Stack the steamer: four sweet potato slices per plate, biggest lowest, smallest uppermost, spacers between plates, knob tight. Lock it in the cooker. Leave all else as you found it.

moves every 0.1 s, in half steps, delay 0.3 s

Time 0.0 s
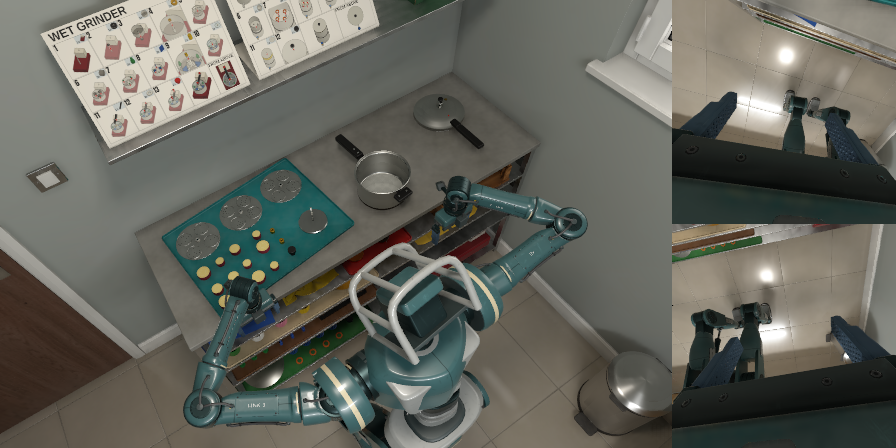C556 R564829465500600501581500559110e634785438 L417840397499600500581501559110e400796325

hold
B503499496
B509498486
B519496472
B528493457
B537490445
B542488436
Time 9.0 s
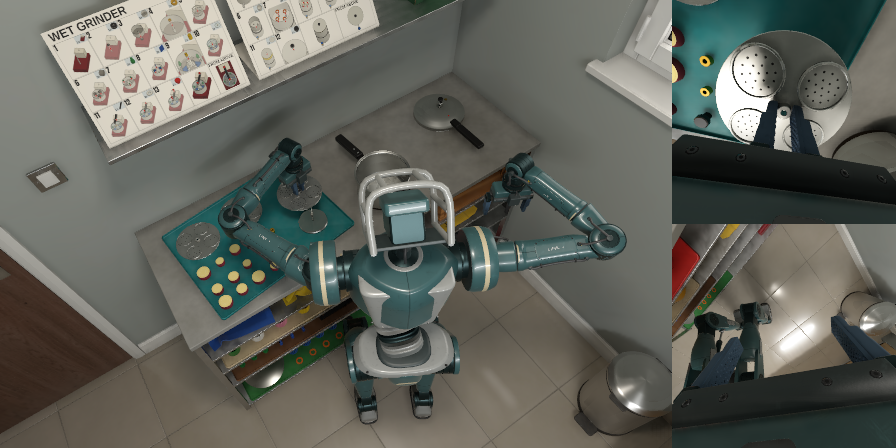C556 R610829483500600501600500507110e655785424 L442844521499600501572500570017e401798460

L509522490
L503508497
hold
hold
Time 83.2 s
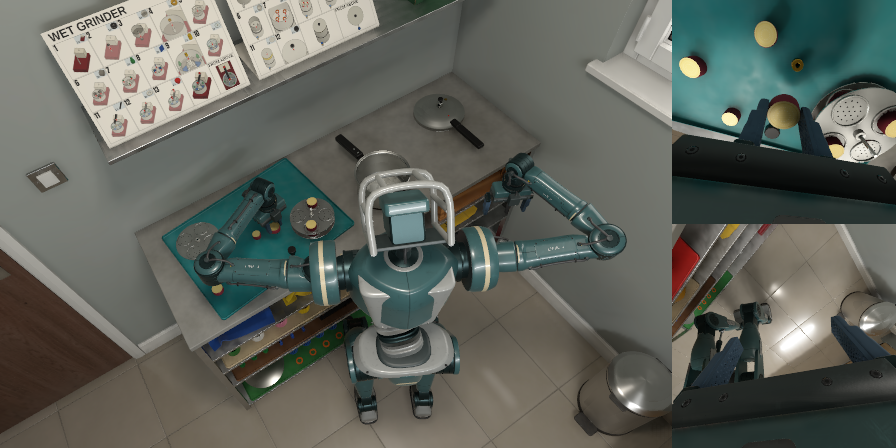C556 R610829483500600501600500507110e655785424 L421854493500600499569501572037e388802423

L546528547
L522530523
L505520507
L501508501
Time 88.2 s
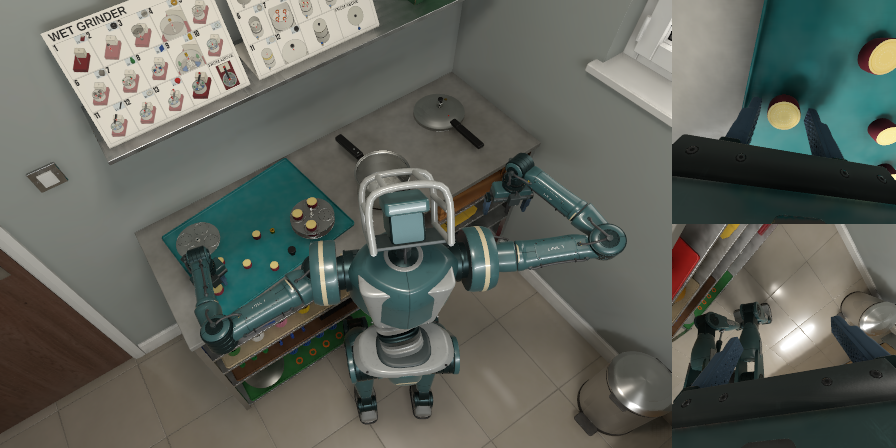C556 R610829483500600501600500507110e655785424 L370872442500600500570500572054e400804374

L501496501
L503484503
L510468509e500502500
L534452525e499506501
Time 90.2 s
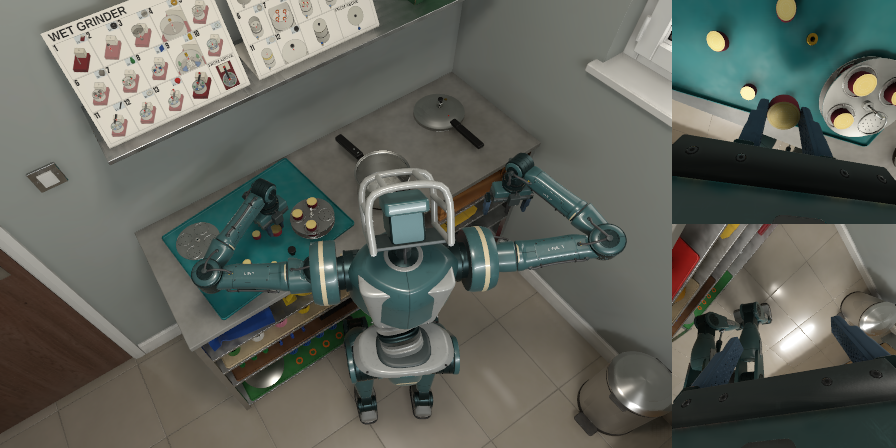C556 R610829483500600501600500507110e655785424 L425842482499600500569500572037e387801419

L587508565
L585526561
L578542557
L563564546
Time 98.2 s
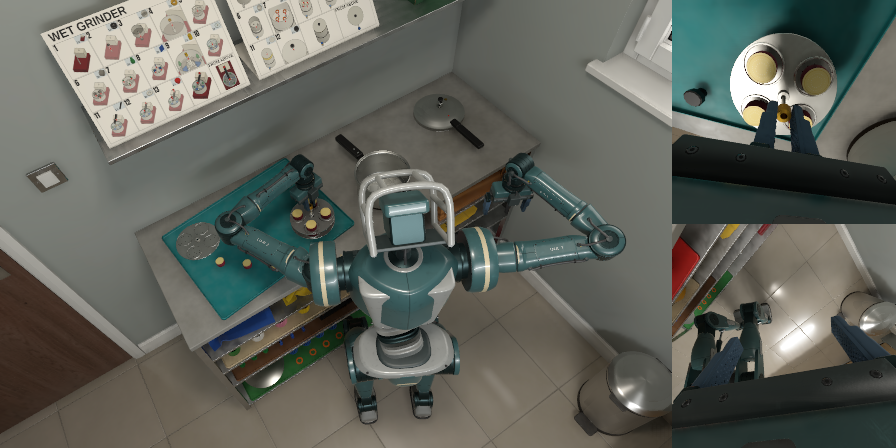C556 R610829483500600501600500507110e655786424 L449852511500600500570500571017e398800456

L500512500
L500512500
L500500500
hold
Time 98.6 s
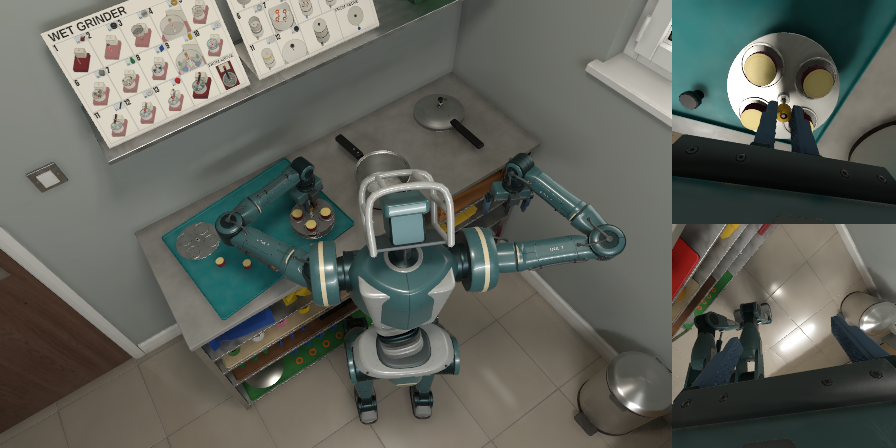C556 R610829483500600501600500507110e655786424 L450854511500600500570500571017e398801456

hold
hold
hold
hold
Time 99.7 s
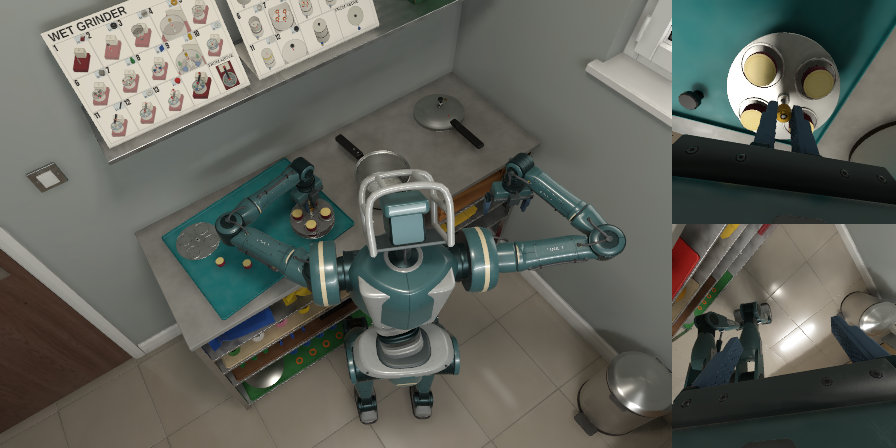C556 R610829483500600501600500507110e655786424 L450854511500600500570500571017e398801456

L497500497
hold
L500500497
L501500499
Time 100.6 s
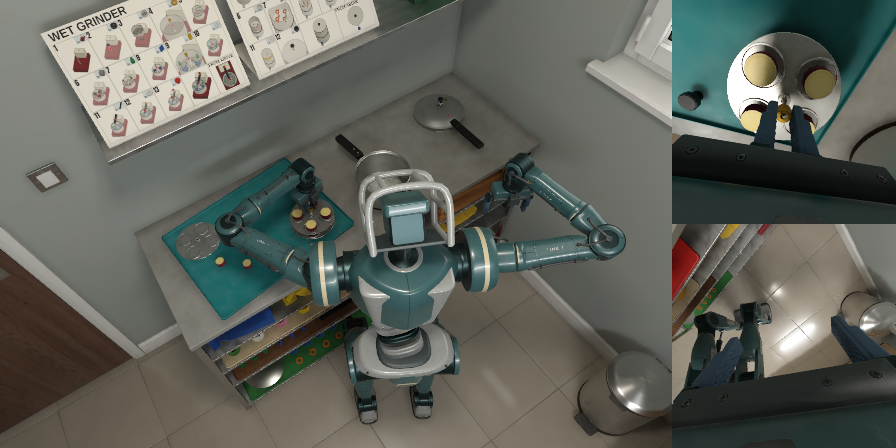C556 R610829483500600501600500507110e655786424 L450855510500600501570500571017e398802455

L499500499
L499504499
L499508499
L499510499
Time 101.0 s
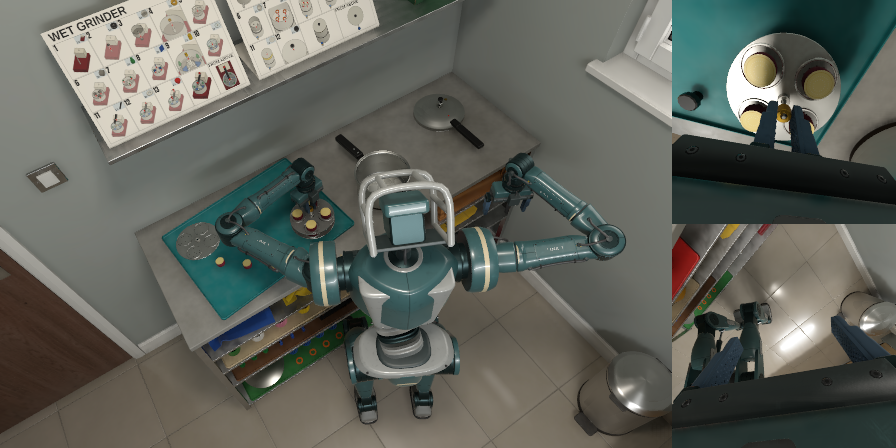C556 R610829483500600501600500507110e655786424 L449855511500600500570500571017e398802456

L500510500
L500510500
L500510500
L500510500
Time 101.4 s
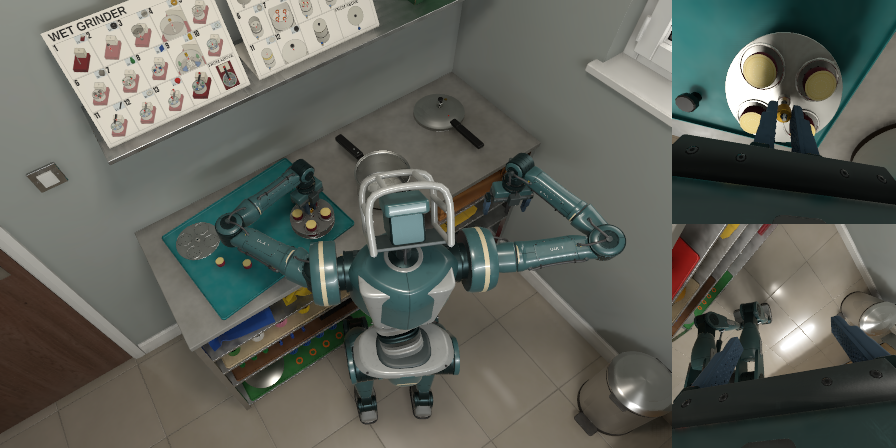C556 R610829483500600501600500507110e655786424 L449856511500600501570500571017e398802455

L500510500
L500510500
L500510500
L500508500
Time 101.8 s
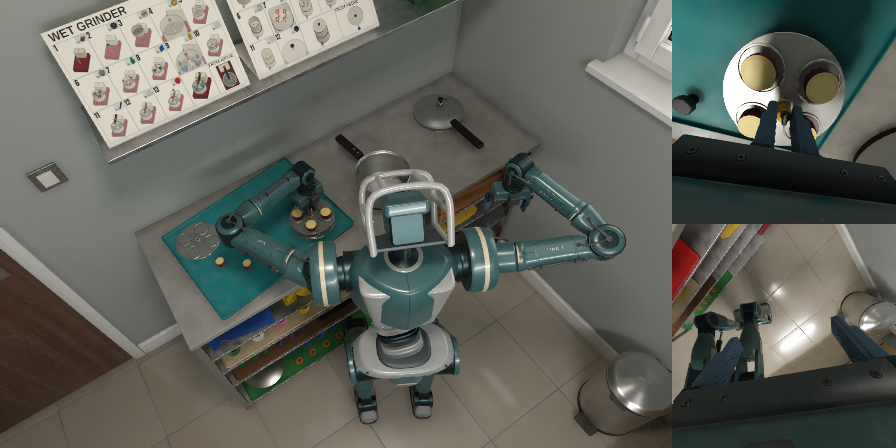C556 R610829483500600501600500507110e655786424 L449858511500600500570500571017e398803456

hold
hold
L500498500500500500510
L500498500500500500508
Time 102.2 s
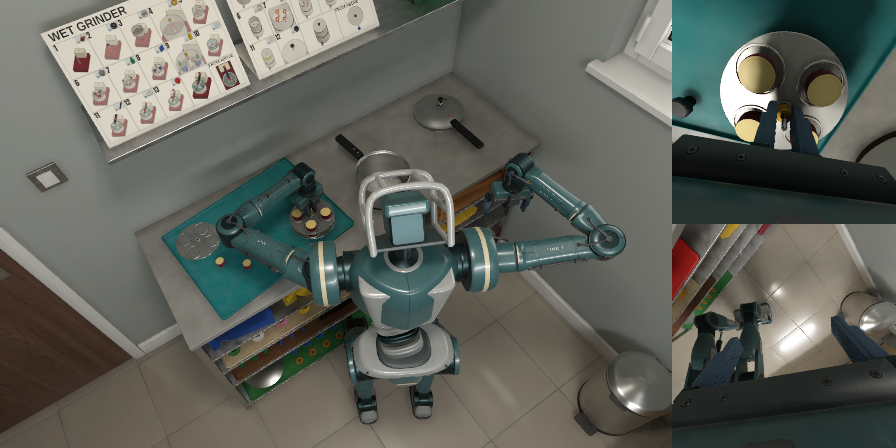C556 R610829483500600501600500507110e655786424 L449860511500600500570500571017e398804456

hold
hold
hold
L499488501
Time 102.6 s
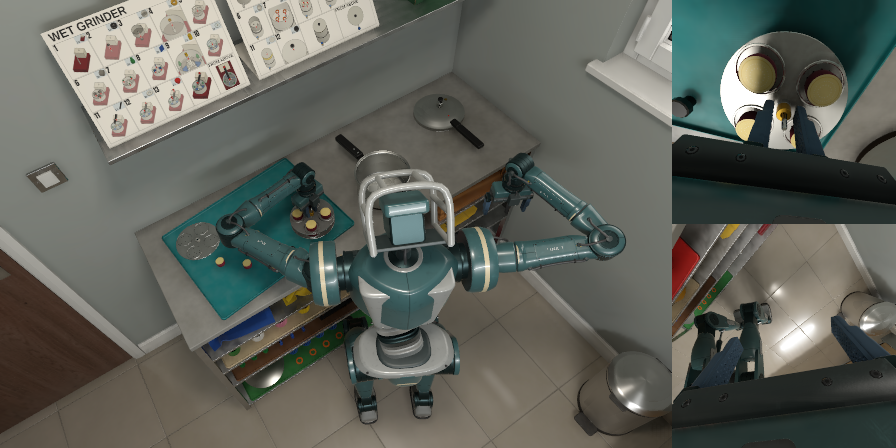C556 R610829483500600501600500507110e655786424 L449860511500600500570500571025e398804456

L497470500
L493442499
L484418497
L466408496500502500500
L444414493500504500500
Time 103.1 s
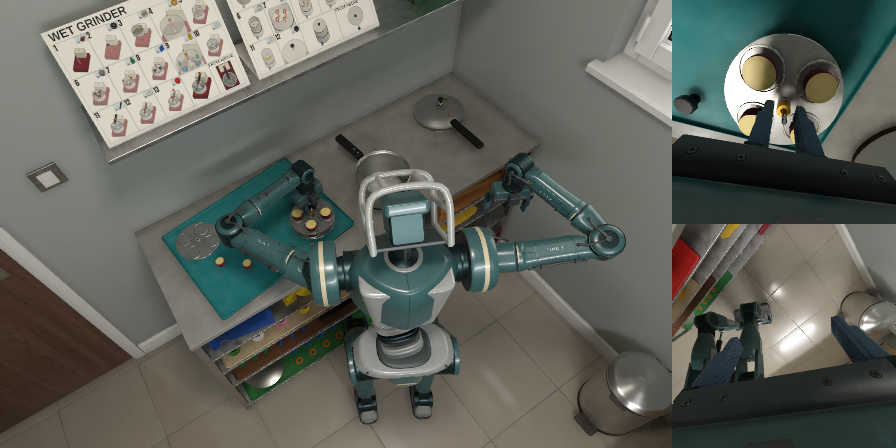C556 R610829483500600501600500507110e655786424 L449856511500600501570500571025e398803455

L424434488499504501500e481478459
L409454485499506501500
L399474484500506500500
L393488484500506500500
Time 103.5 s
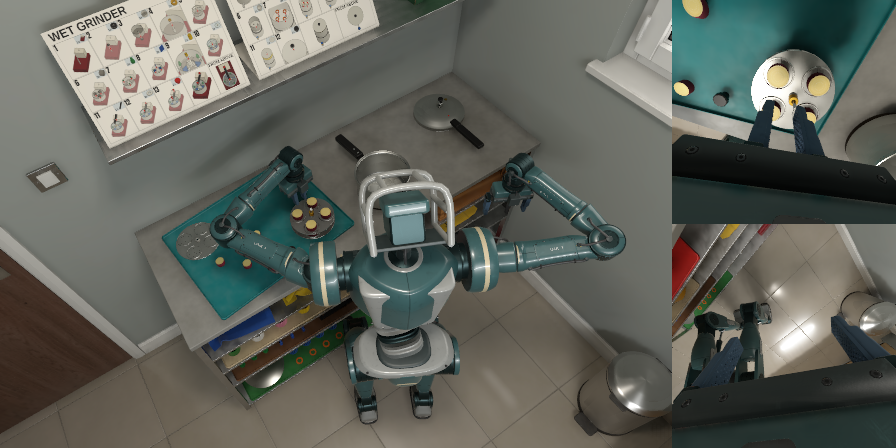C556 R610829483500600501600500507110e655786424 L442839510500600501571500570025e396798451

L393502484500506500500
L393512484499506501500
L396520484499506501500
L396526484
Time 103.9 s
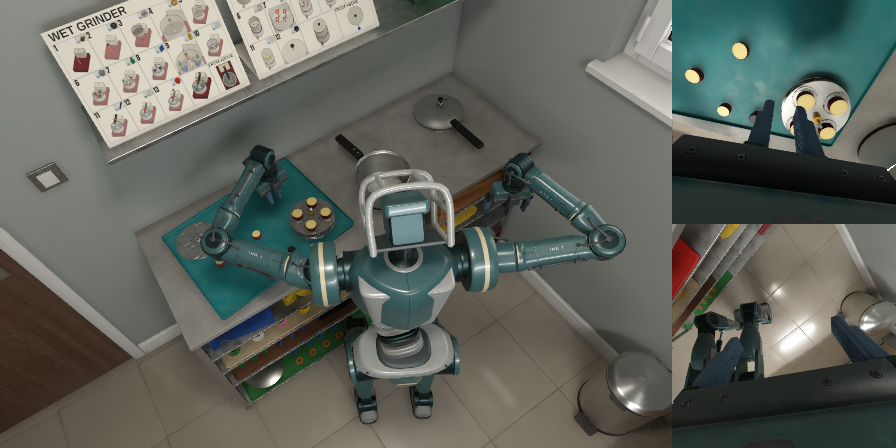C556 R610829483500600501600500507110e655786424 L419832506500600500574500567025e391797440

L397530486501504501500
L399534484501506501500
L401538484500506500500
L401542484499506501500
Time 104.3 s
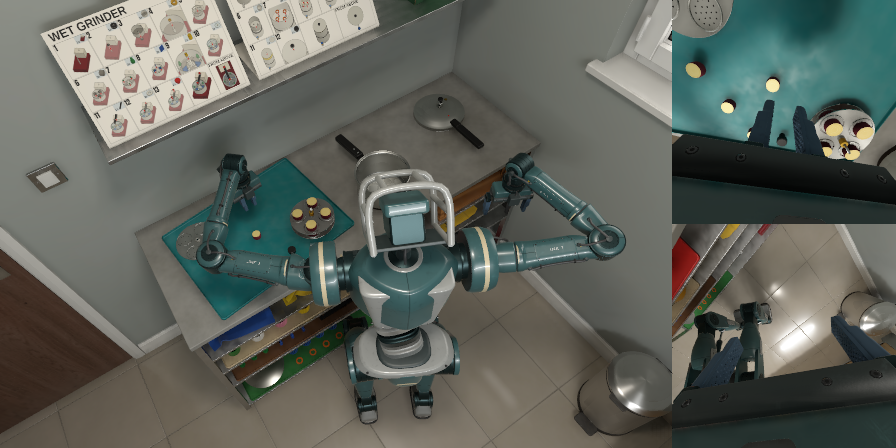C556 R610829483500600501600500507110e655786424 L400836503500600500576500564025e389800431

L403544485500506503500
L403546485501506501500
L403550485
L407554486500504500500e501502517
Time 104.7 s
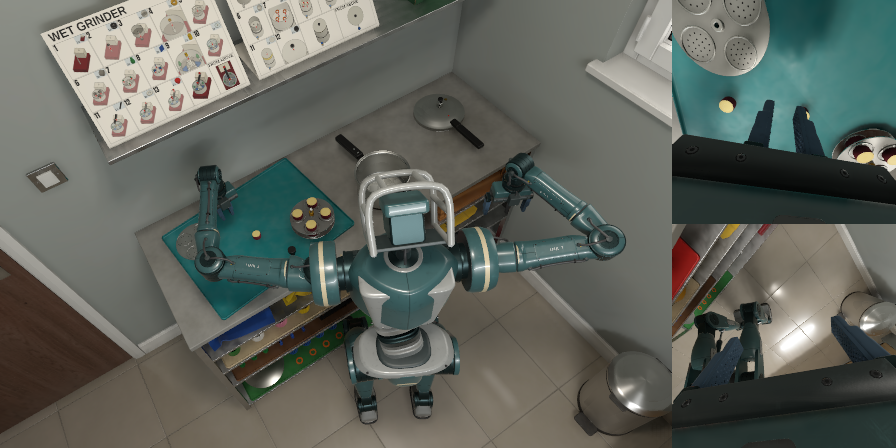C556 R610829483500600501600500507110e655786424 L376845499500600499579500561025e388802426

L412556488500506503500e503502524
L417560487500506503500e506508532
L434556489e505514537
L460544496e506510529
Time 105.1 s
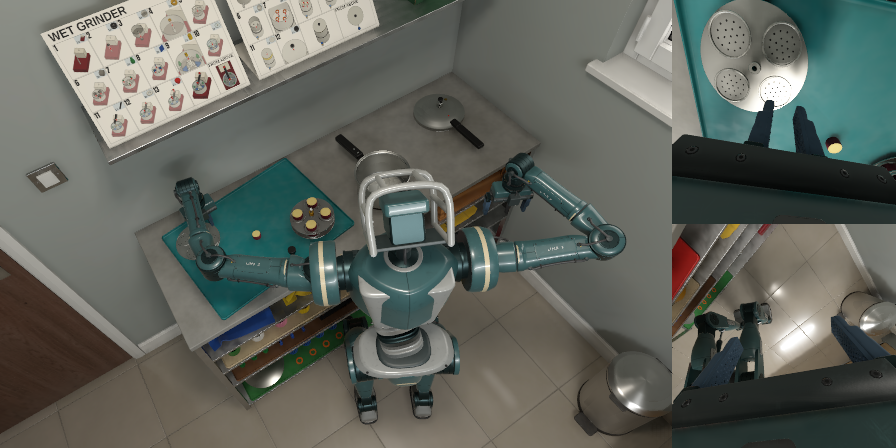C556 R610829483500600501600500507110e655786424 L356856495501600500581499558025e388803427

L483524501501502501500
L494508500
hold
hold
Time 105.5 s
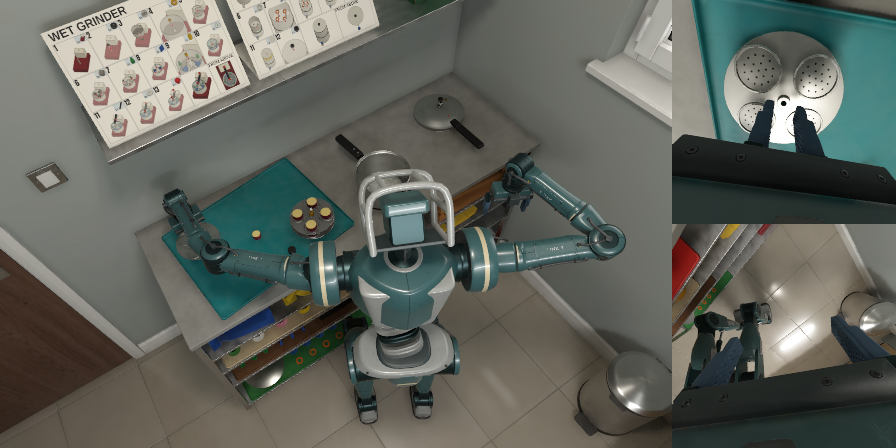C556 R610829483500600501600500507110e655786424 L344866494500600500583500556025e389805434

L501500501
hold
L500500500500498500500
L501504501500496500500
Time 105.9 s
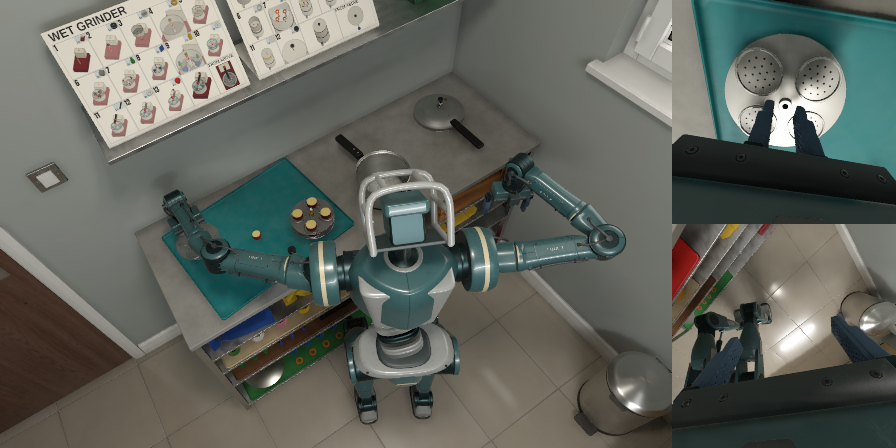C556 R610829483500600501600500507110e655786424 L343867494500600500583500556025e390805434

L501506501500492500500
L501510501500486500500
L503514500500484500500
L503520500
L500520500
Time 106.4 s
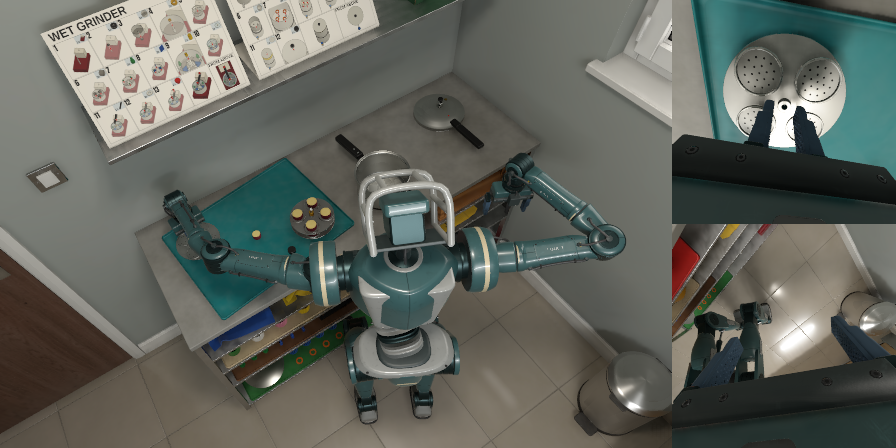C556 R610829483500600501600500507110e655786424 L343868494500600500581500558025e390805435

hold
hold
L500500500500500500489
hold
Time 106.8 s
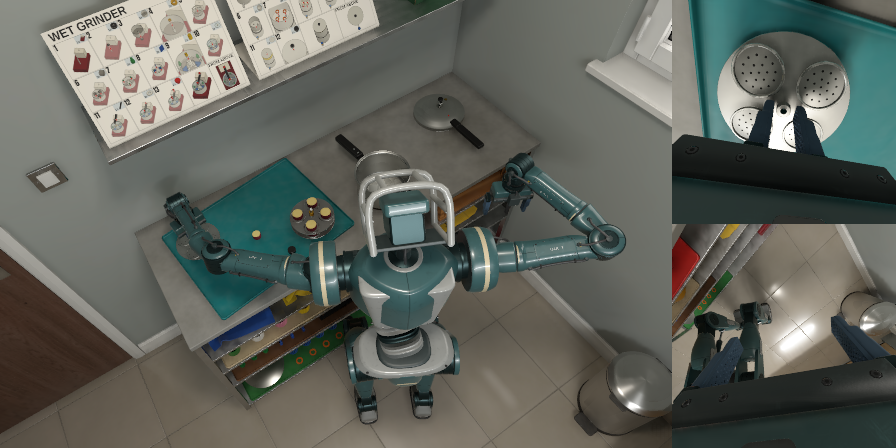C556 R610829483500600501600500507110e655786424 L344871494500600500577500564025e390806435

L500500500
L500500500500500500494
hold
L504488501
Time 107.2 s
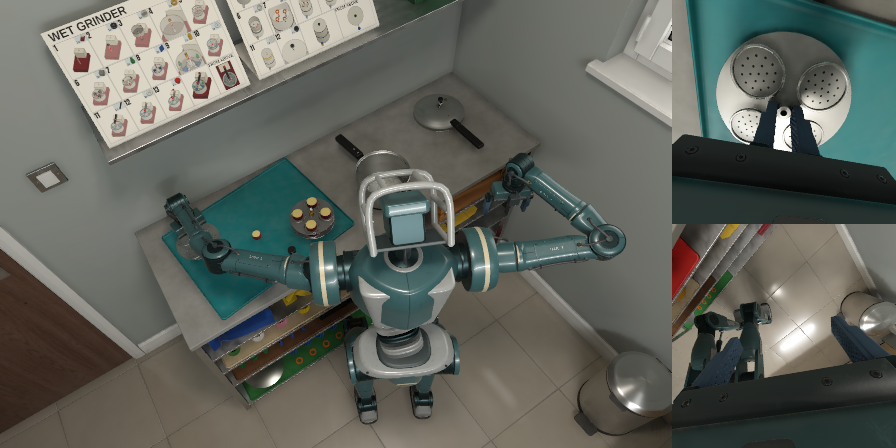C556 R610829483500600501600500507110e655786424 L344872494500600500577500564018e390806435

L511470502
L537454507
L570448512500498500500
L593452514
L603458514500496497500
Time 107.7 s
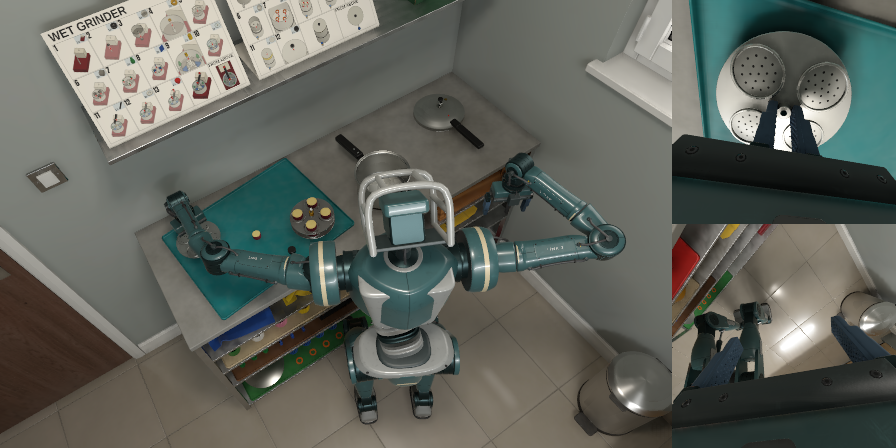C556 R610829483500600501600500507110e655786424 L346868494500600500577500564017e389805434

L607462516500496497500
L607466519
L610468518499498499500
L609470517499496499500
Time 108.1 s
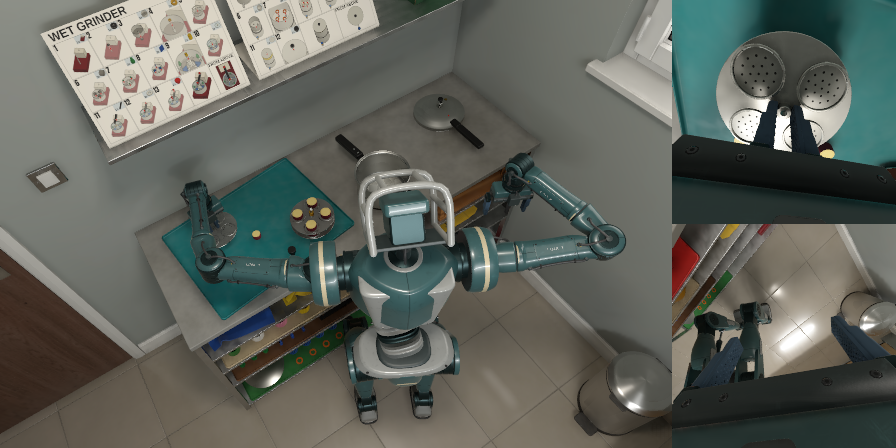C556 R610829483500600501600500507110e655786424 L365858497499600500576500565017e388803426

L609472517
Re499500501 L610474518500498497500e504490525
L611476517500496497500
L610476518
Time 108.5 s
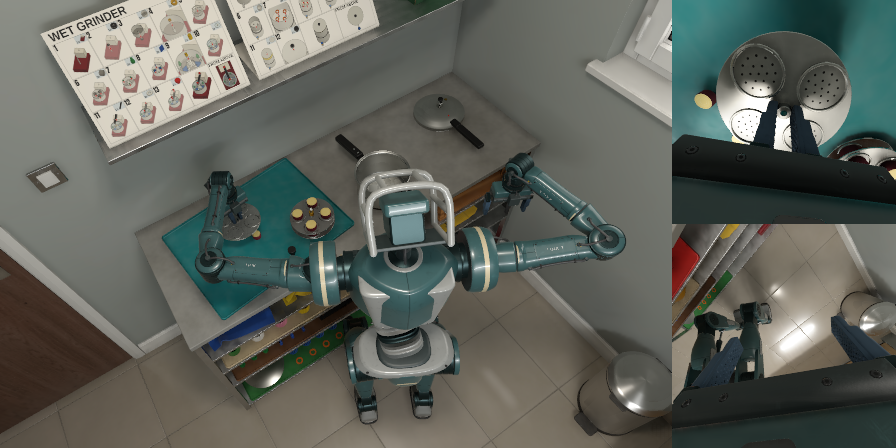C556 R610829483500600501600500507110e655786424 L388852501499600500574501567017e388803425

L611480517500498500500
L610482516500498500500
L611482517499496499500
L610484518e523486564
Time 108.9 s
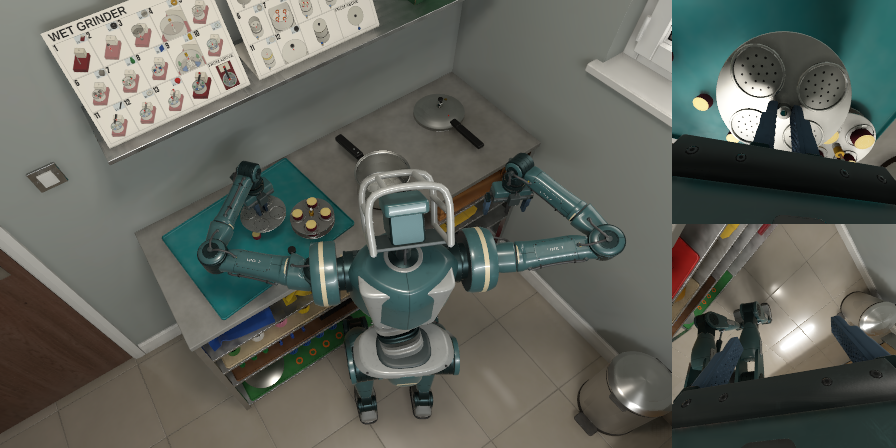C556 R610829483500600501600500507110e655786424 L411846505500600500573500569017e389801432

L610492518500496500500
L609498517
L584510511501498499500
L550522507
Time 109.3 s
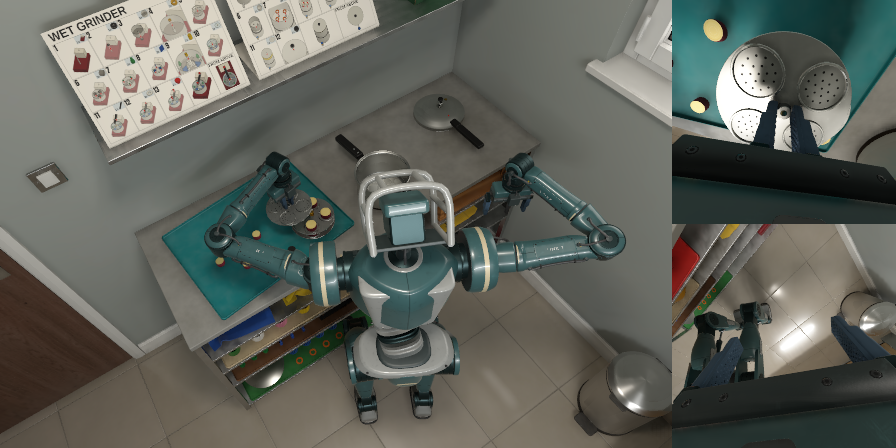C556 R610829483500600501600500507110e655786424 L434843508500600500571501570017e393799444

L519520503
L504510501
hold
hold
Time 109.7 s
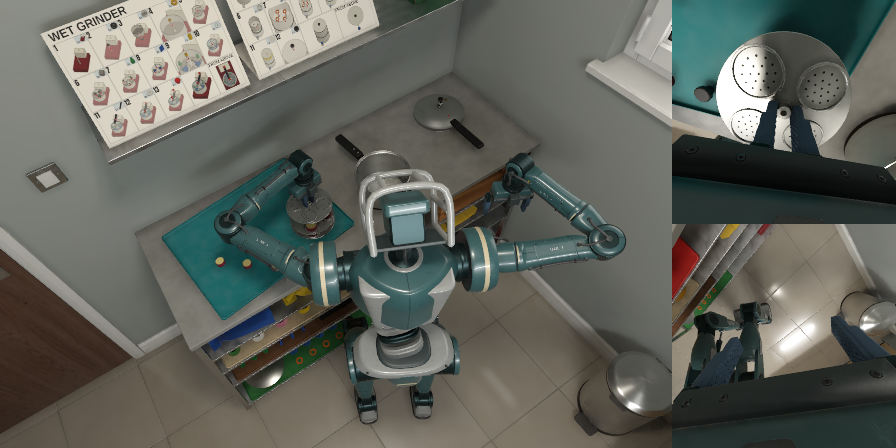C556 R610829483500600501600500507110e655786424 L449846511500600500570500571017e398799456

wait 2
L500500500
L500504500
L500508500
L500510500
L500510500
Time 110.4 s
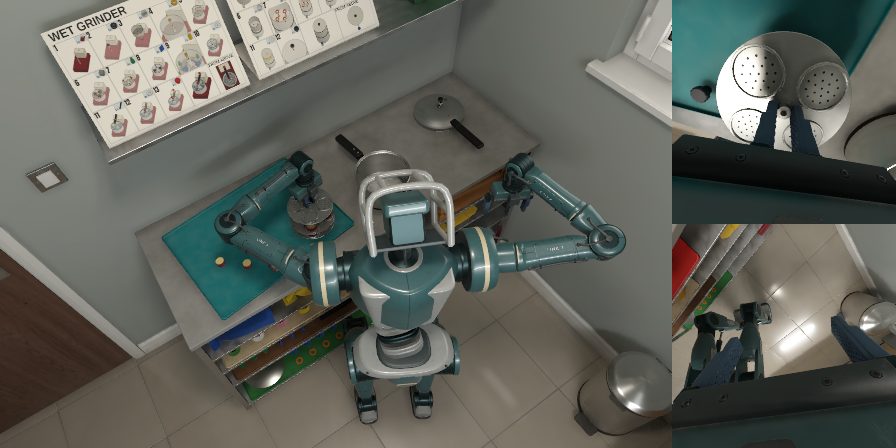C556 R610829483500600501600500507110e655786424 L450847511500600500570500571017e398799456

L500512500
L500512500
L500510500
L500510500
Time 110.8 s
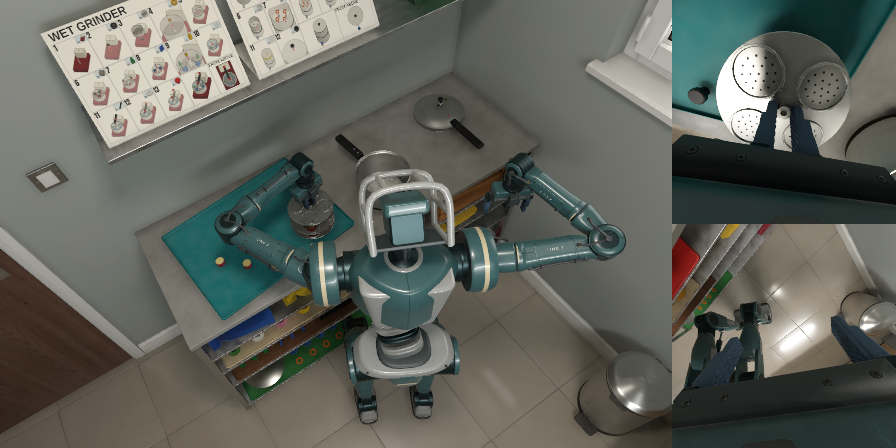C556 R610829483500600501600500507110e655786424 L449849511500600500570500571017e398800456

L499510499
L499512499
L500512500
L500512500
